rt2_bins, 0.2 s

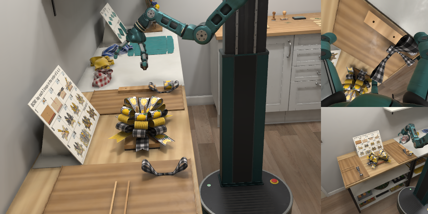R -72 -555 1060, 1 -16 -99, -4 99 -16, 148, tips 0 -95 144, 84 49 144, -85 49 144. Base. Camera 1732 -389 1633, -91 -3 -42, 0 100 -7

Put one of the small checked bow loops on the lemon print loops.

0 127 127 129 128 128 127 0 128 128 128 128 128 128 128 128 128 128 128 128
